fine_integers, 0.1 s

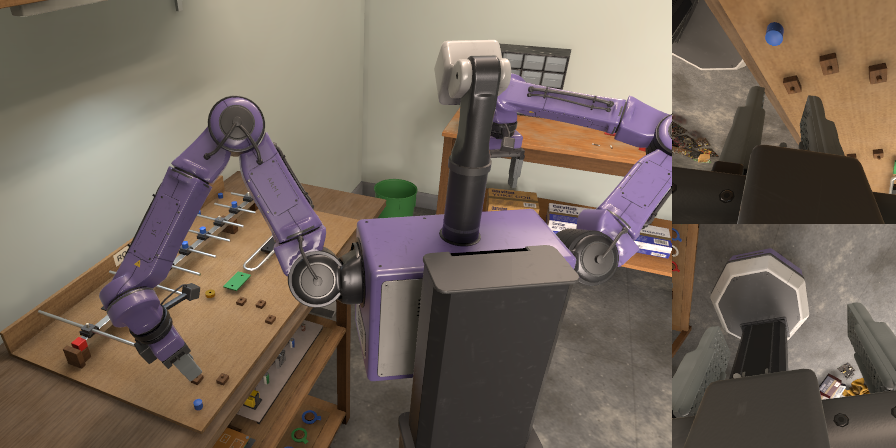R 380 -189 300, 0 0 -100, 0 -100 0, 94. L 63 494 113, 17 -29 -94, 86 50 1, 31. Base. Camera -676 287 859, 85 -9 -52, -11 -99 -1
37966,-18904,30024,-31390,-23,-12,9400,6307,49450,11305,14140,24556,-2368,3070,0,0,0

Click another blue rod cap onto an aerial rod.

38042,-18871,30022,-31399,-22,-10,9400,4979,48843,7657,14091,24564,-2540,3070,-15,0,0
